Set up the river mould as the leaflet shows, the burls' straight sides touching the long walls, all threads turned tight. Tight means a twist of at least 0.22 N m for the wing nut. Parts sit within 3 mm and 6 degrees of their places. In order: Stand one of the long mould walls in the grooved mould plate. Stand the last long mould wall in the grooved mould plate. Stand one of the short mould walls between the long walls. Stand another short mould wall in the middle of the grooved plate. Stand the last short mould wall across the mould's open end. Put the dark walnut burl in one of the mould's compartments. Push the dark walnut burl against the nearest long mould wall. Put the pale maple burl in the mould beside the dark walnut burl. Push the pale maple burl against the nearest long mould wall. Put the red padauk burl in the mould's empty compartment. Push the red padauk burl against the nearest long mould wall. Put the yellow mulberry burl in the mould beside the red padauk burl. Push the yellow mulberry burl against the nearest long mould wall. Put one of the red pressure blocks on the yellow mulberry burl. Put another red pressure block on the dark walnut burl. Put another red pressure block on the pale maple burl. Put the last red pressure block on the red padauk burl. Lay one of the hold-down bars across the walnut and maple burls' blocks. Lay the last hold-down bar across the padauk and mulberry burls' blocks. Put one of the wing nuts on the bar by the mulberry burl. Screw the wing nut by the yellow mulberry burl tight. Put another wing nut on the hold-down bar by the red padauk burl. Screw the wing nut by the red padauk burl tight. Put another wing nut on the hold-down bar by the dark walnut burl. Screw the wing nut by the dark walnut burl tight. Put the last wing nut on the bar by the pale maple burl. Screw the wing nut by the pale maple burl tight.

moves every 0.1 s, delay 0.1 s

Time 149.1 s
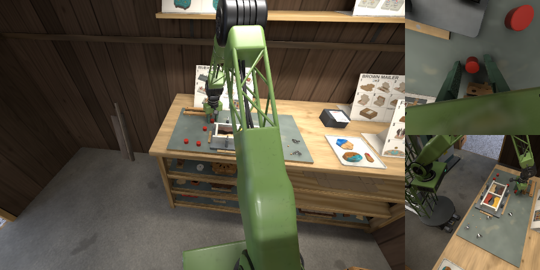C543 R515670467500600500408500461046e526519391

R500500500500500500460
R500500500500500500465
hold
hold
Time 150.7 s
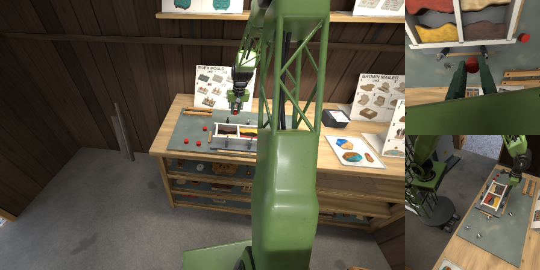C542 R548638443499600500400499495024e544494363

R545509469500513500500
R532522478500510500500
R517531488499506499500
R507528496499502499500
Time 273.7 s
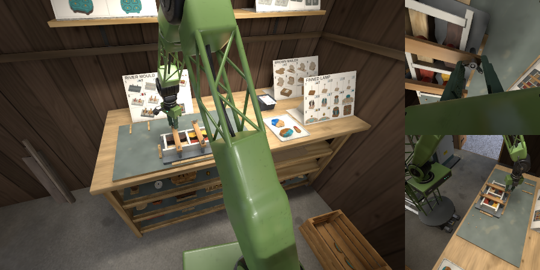C543 R459649429500600500427500568029e494500360

hold
hold
R501499500499505500500
R501499500500515500500
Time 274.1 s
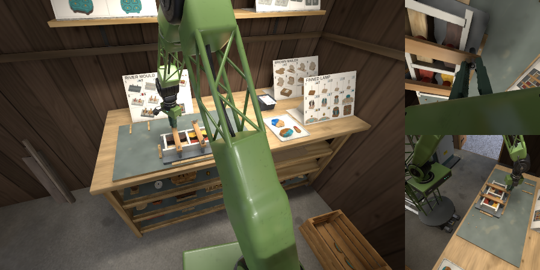C543 R459649429500600500427500569015e494500360

R501499500500526500500
R500499500500535500500
R501499500500540500500
R501499500500542500500
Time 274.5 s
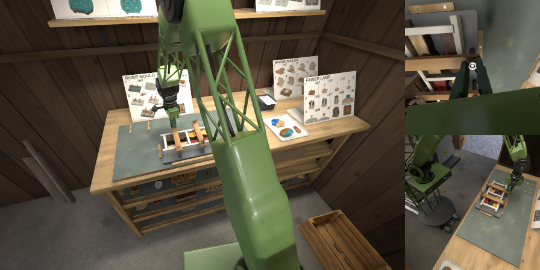C543 R459649429500600500461500592015e494500360

R501499499500541500500
R501499499500536500500
R501499499500528500500
R500499499500517500500
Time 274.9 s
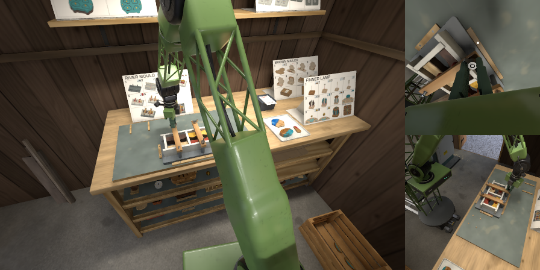C543 R459649429500600500514500599016e495500360

hold
hold
R501499499500502500517
hold
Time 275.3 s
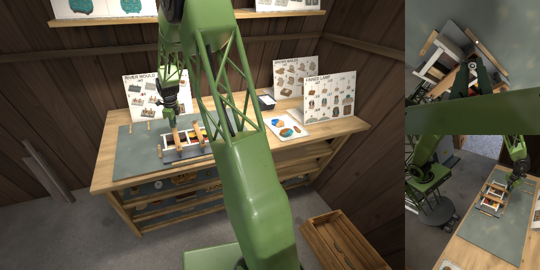C543 R459649429500600500523500597017e494500360

R500500500
hold
R500500500
R501494499
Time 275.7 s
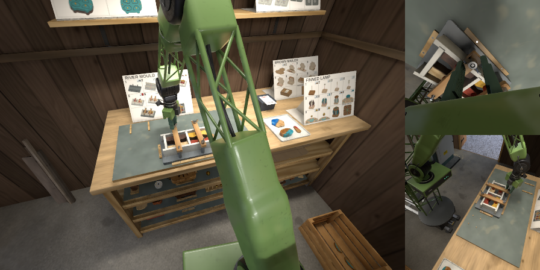C543 R459649429500600500524500597033e495499360

R503486499500498500540
R513472496500488500540
R525462491500477500540
R533466487500470500533
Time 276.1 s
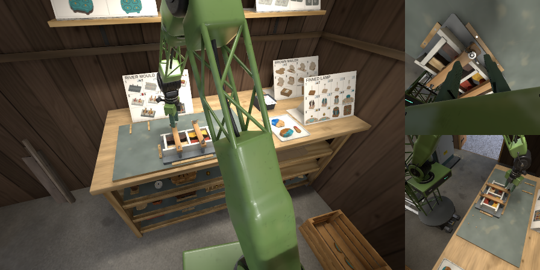C543 R463640427500600500512500599053e498496356

R537480486500466500500
R538490487499465500500
R539495486499465499500
R538499486500464499500
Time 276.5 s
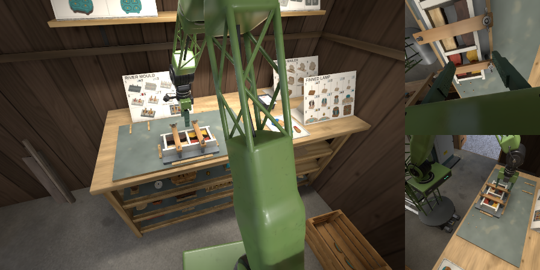C543 R479632422499600500463500593080e509487347

R538501486500464500500
R538499486500465500500
R538499486500465499500
R537500487500465499500
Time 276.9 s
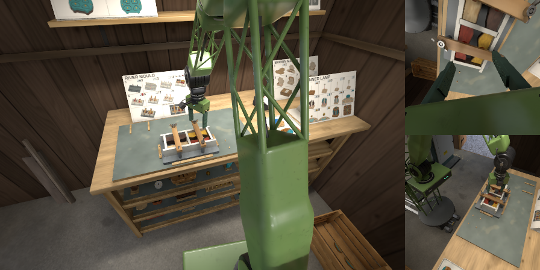C543 R495632415500600501421499561080e518483342

R537500487500466500500
R537500487500466500500
R538500486499466499500
R533500488499469499500
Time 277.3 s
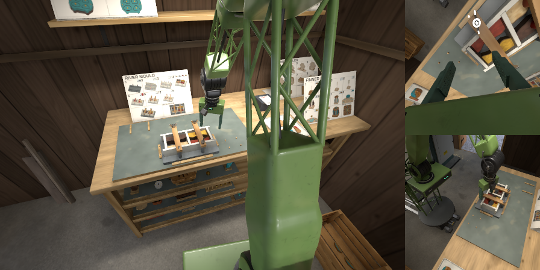C543 R511632410499600501401499514080e526480338

R524500491500477499500
R514503494500486500500
R506509497
R502511500
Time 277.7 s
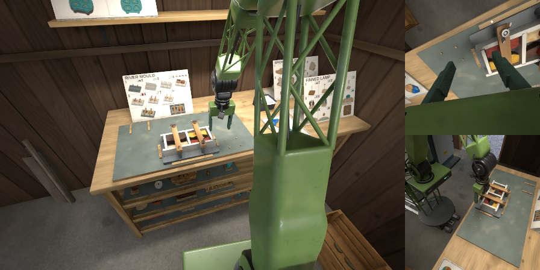C542 R521633406499600500401499485080e532478335

R500506501500500499500
R500501500
hold
hold
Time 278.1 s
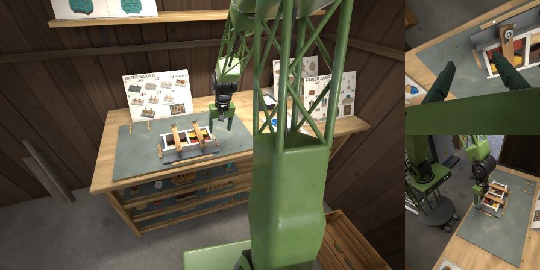C543 R521635406500600500401500484080e532479338

B499500500
B495499500
B488498500
B481498500
B474497500
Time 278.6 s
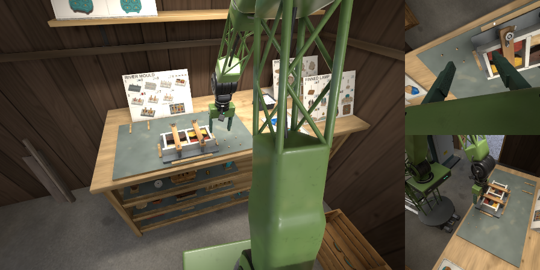C543 R521635406500600500401500485080e531479337

B469496500
B463495500
B457494500
B452494500
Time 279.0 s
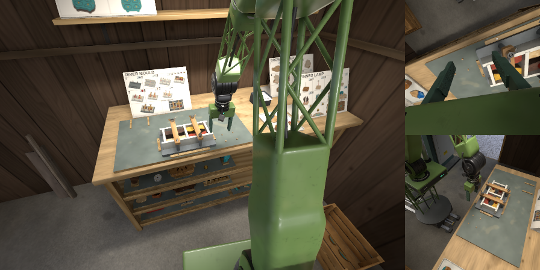C543 R521635406500600500401500485080e532479337

B447494500
B443493500
B440492500
B437491500
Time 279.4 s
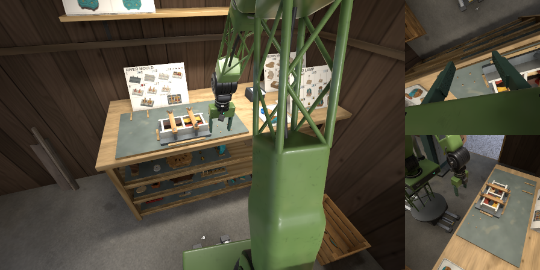C543 R521635406500600500401500485080e531479337

B434491501
B432492501
B431492500
B430491500
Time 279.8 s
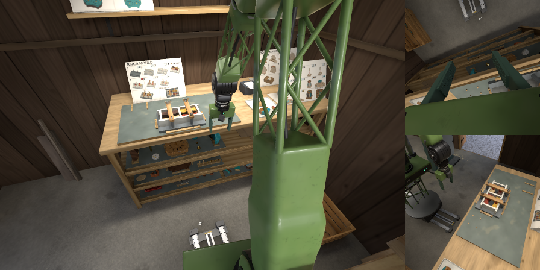C543 R521635406500600500401500485080e532479338

B430490500
B431491500
B433492500
B435492500
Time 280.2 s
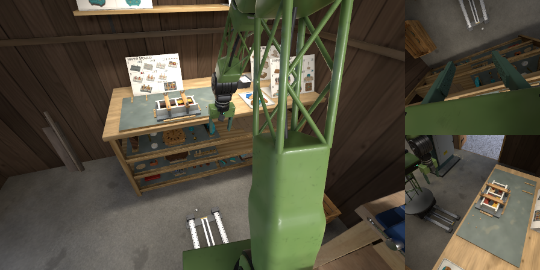C543 R521635406500600500401500485080e531479337

B437492500
B440492500
B444493500
B448494500
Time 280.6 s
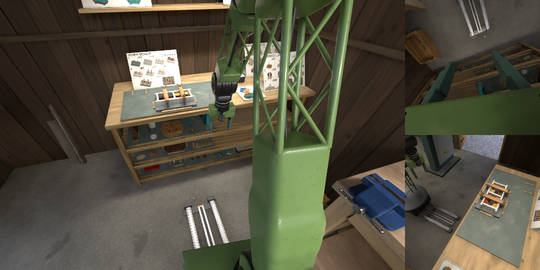C542 R521635406500600500401500485080e531479338

B453494500
B459494500
B464495500
B470496500
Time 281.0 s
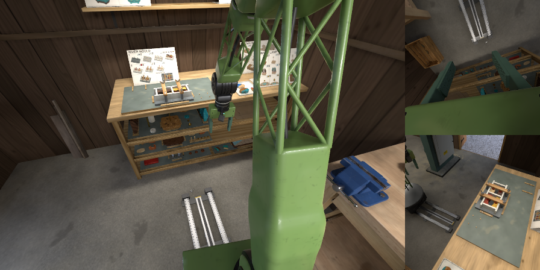C542 R521635406500600500401500485080e531479338

B476497500
B483498500
B489499500
B495499501
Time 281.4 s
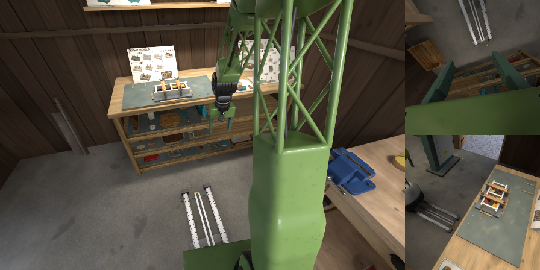C542 R521635406500600500401500485080e532479338

B499500511
B501500528
B500500545
B500500552
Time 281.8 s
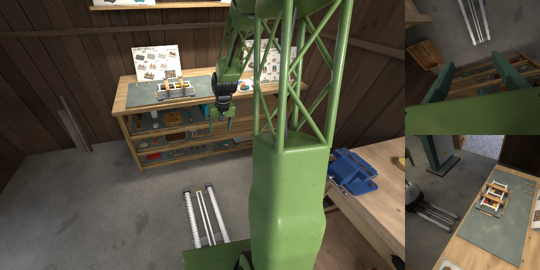C543 R521635406500600500401500484080e532479338

B499500548
B500500535
B500500516
hold
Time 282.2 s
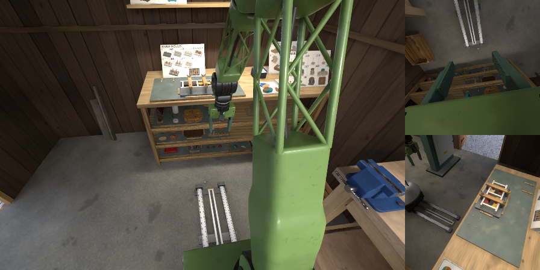C542 R521635406500600500401500485080e532479338

hold
hold
hold
hold
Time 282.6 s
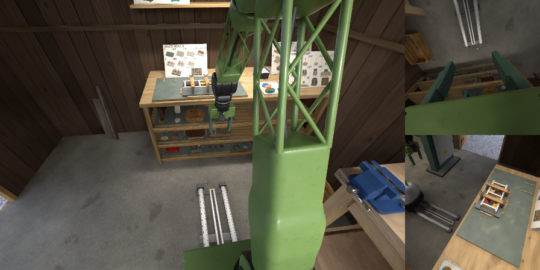C543 R521635406500600500401500485080e531479337

R500501500
R500503500e500503500
R500506500e500507500
R500510500e500510499
R500513500e500513499
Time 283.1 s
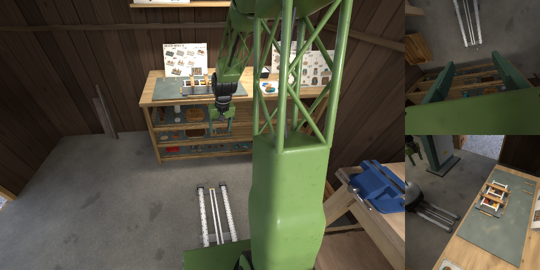C543 R521635406500600500401500485080e531479338

R500516500e500517499
R500519500e500520499
R500522500e500522501
R500525500e499523503
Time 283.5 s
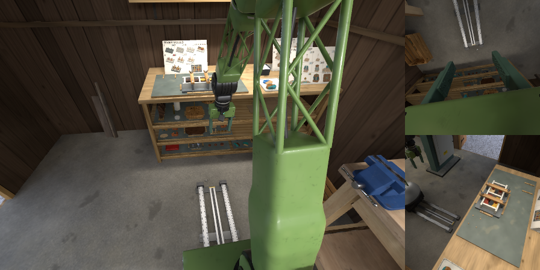C543 R521635406500600500401500485080e531478338

R500527500e499523505
R500524500e500522502
R500521500e500521500
R500520500e500521499
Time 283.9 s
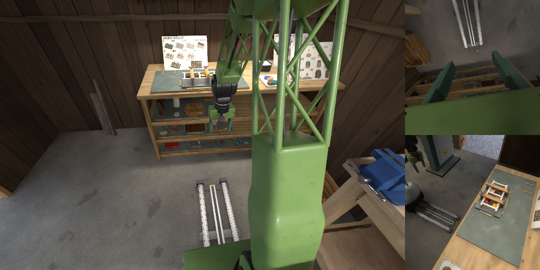C543 R521637406500600500401500485080e531479339

R500521500e500521499
R500521499e500521499
R500521500e500521500
R500522500e500521501
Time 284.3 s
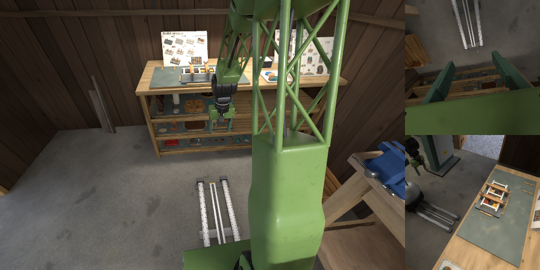C543 R521637406500600500401500485080e531479339

R500521500e500521500
R500520500e500521499
R500521500e500521500
R500521500e500521500
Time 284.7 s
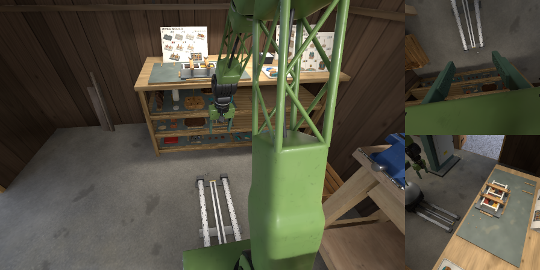C543 R521637406500600500401500485080e531479339

R500520500e500521499
R500521500e500521500
R500521500e500521500
R500521500e500521500
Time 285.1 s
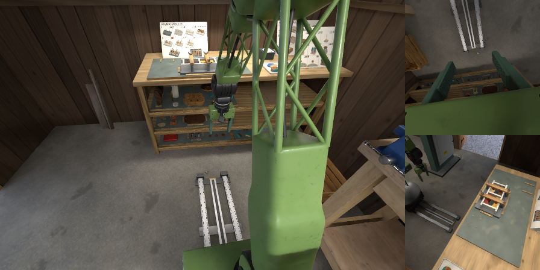C543 R521637406500600500401500485080e531479339

R500521500e500521500
R500521500e500521500
R500520500e500521499
R500521500e500521500
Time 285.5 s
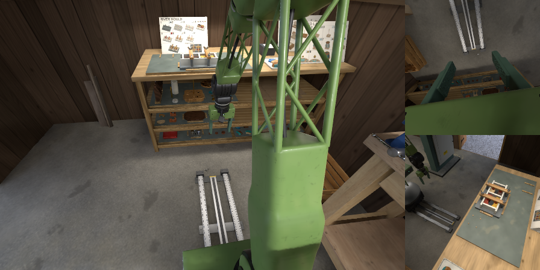C543 R521637406500600500401500485080e531479339

R500521500e500521500
R500522500e500521500
R500522500e500521500
R500522500e500521500
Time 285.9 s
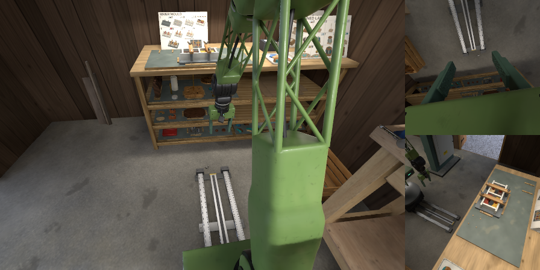C543 R521637406500600500401500485080e531479339

R500521500e500521500
R500520500e500521499
R500520500e500521499
R500520500e500521499
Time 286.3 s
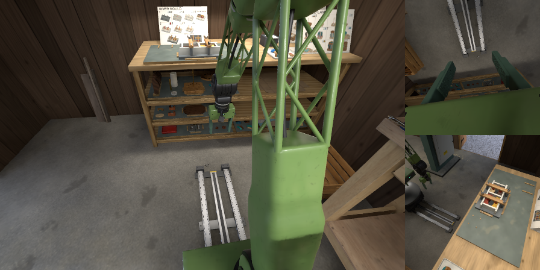C543 R521637406500600500401500485080e531479339

R500521500e500521500
R500522500e500521500
R500521500e500521500
R500521500e500521500
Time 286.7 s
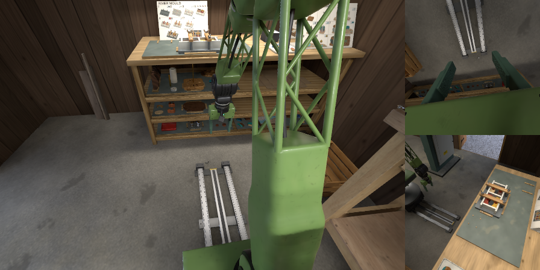C543 R521637406500600500401500485080e531479339

R500520500e500521500
R500519500e500520499
R500516500e500519496
R500513500e501516495
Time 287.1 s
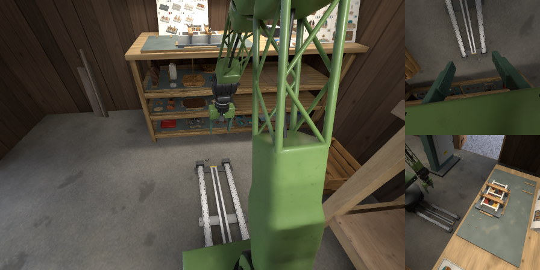C543 R521636406500600500401500485080e531479339

R500510500e500511497
R500506500e500506500
hold
hold
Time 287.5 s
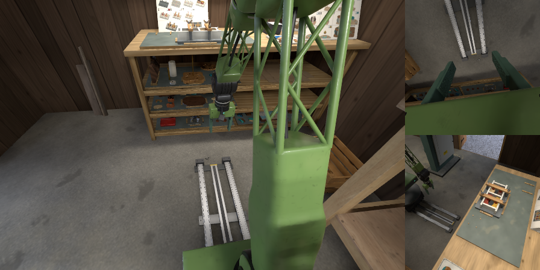C543 R521635406500600500401500485080e532479337

hold
R500506503
R499513507
R497528515
R496541523
